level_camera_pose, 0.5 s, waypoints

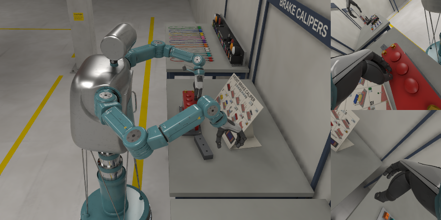R 261 756 956, 0 100 0, 99 0 16, 59, tips 15 10 125, 24 84 125, 6 84 125. L 198 907 1599, -6 100 1, -14 -2 99, 4, tips 16 -37 124, 24 -57 125, 6 -56 124. Base. Camera 1074, 1 53 85, 100 -1 0
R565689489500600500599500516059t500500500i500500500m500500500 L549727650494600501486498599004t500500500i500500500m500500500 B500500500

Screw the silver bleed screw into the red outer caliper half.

Rt500501500 L549727650494600502499498600009t500503500i500497500m500497500
